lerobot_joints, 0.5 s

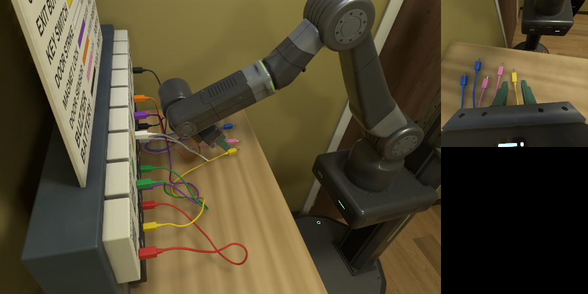R joints 3 48 69 -8 99 168, 513 -121 58, -59 -10 -80, -18 98 0, 28. Torso joints 475. Camera 746 486 643, -26 -69 -68, -96 29 7
{"j1.pos": 3.3, "j2.pos": 48.1, "j3.pos": 69.3, "j4.pos": -8.0, "j5.pos": 98.5, "j6.pos": 167.7, "grip.pos": 25, "t1.pos": 474.8}

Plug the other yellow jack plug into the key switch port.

{"j1.pos": 3.7, "j2.pos": 47.7, "j3.pos": 74.3, "j4.pos": -8.3, "j5.pos": 93.0, "j6.pos": 167.5, "grip.pos": 25, "t1.pos": 474.8}
